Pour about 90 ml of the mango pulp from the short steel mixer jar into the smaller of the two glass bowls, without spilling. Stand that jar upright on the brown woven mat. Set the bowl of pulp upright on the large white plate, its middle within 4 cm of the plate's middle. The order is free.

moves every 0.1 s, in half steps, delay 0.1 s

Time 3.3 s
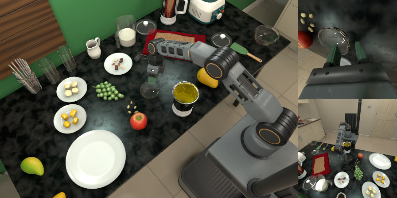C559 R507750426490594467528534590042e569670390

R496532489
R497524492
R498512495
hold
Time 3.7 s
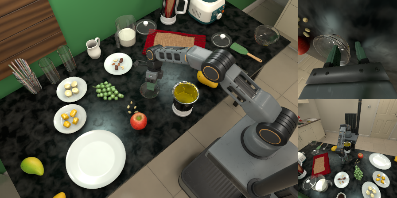C559 R506756423490594467528534590042e568672389

hold
R500500500500498500494
hold
R500500500500500500500
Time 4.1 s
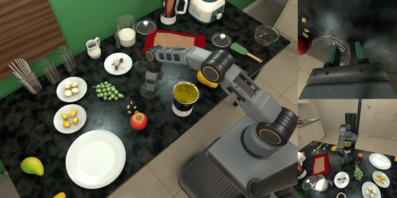C559 R506756423490594467528534590042e568672389

hold
hold
R500500500500500500494
hold
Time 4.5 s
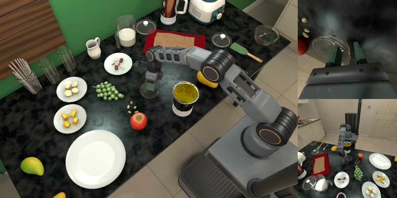C559 R506756423490594467528534590030e568672389

R500500500500500500494
hold
R500500500500500500494
hold
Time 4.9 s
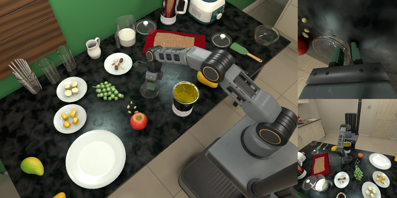C559 R506756423490594467528534590018e568672389

R500500500500500500494
hold
R502500501500500500496
hold
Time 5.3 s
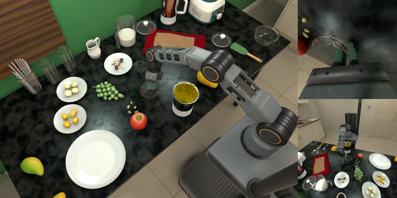C559 R506756423490594467528534590008e568672389

R500500500500500500497
hold
hold
R500496500
R500482500
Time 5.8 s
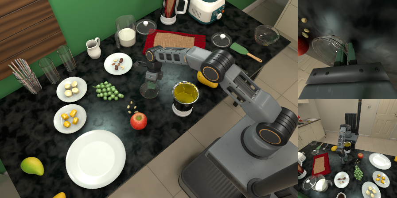C559 R506756423490594467528534590007e568672389

R500466500
R500462500
R500470500
R500484500
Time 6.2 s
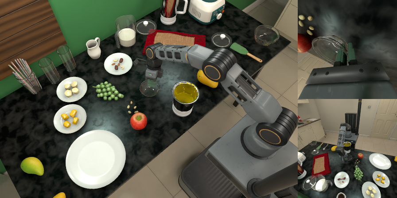C559 R506750423490594467528534590007e569669388

hold
hold
R496478494500502500500
R490454484500504500500
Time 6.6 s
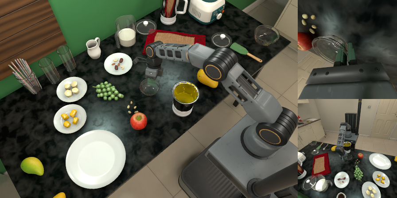C559 R506749423490594467528534590007e569667388

R479434470500508500500
R471426455498512499500
R461430439500518500500
R453440428500522500500
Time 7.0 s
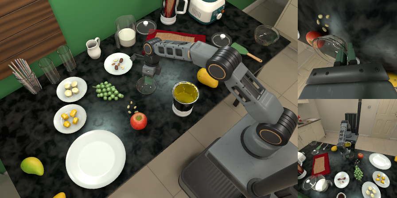C559 R501734415488594468535534587007e570658381

R447458418500524500500
R445472413500528500500
R444484410499530502500
R441490411499528502500
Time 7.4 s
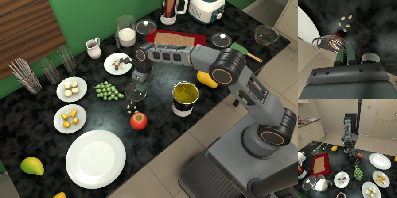C559 R490726397482594472551534579007e568653370

R441498411500528500500
R444504410500530500500
R444510410499530502500
R443516412499528502500
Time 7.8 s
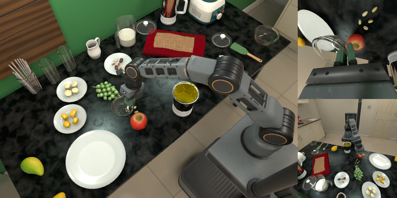C559 R478726377476594476568534566007e564653361

R445524413500528500500
R447532414500528500500
R446536415499528502500
R447538418499526502500
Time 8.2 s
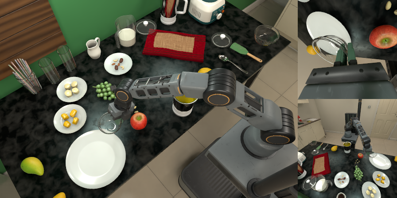C559 R466732358472594482580534550007e557659352

R449540417499526502500
R450542420501526503500
R458548432502520501500
R466554447500514500500
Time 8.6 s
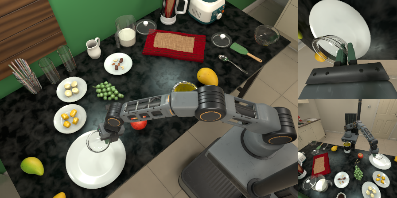C559 R455741340468594488588534533007e550670343

R478554467499508502500
R488550483
R496538496
R500528500500500500535
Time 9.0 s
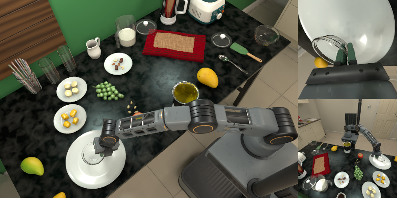C559 R450752334468594489590534529007e547680340

R500512500
R502504501
hold
hold
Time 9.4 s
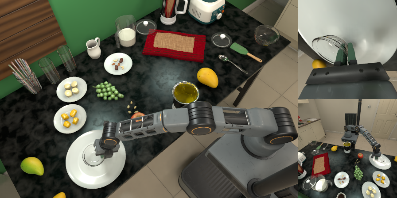C559 R450755334467594489590534529012e546680340

R499500502
hold
hold
hold
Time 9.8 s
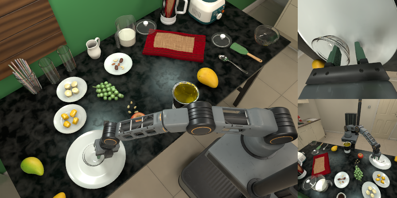C559 R450755334468594489590534529042e546681340

hold
R508478502
R515454505
R526432511500498500500
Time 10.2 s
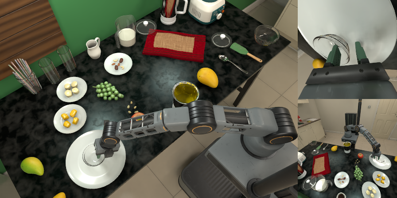C559 R452750334467594489589534529042e548676340

R534422517500496500500
R550424529500490500500
R566438543503482499500
R573452556503476499500
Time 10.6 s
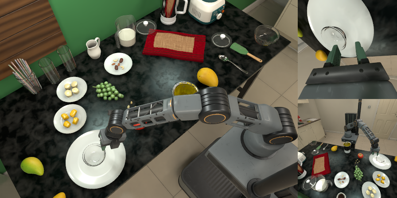C559 R462735340468594488587535536042e557658343

R575458559503474499500
R578462563503472499500
R579464561504472497500
R579466561504472497500
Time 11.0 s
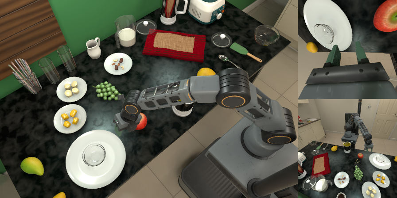C559 R479727354470594484578534553042e569644349

R580466564503472499500
R580470564503472499500
R580474564503472499500
R582478565503470499500
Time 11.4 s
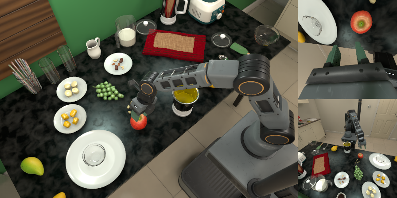C559 R496720367474594480565533569042e581636354

R584480566503470499500
R582482565503470499500
R584484566504470497500
R584488566504470497500
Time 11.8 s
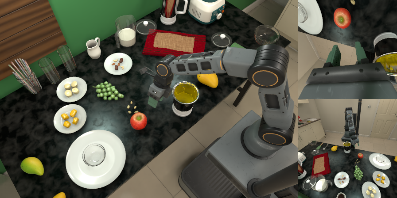C559 R514716382478595477548531582042e591631357

R584490566503470499500
R583490567503470499500
R583490567503472499500
R582492565503472499500
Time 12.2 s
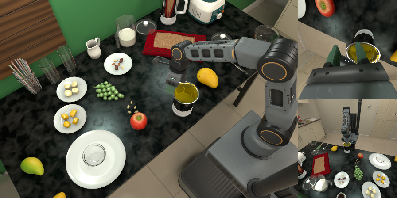C559 R532714396483595475529529591042e598629360

R579496561503472499500
R568496556503476499500
R556498545503480499500
R541498534501484498500
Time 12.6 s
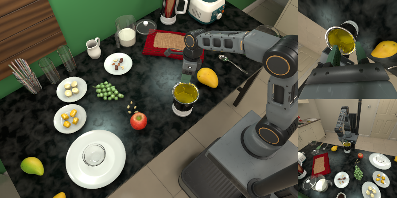C559 R546713408488596474512527595042e603629363

R529500523501490498500
R515500514
hold
R500500500500498500500
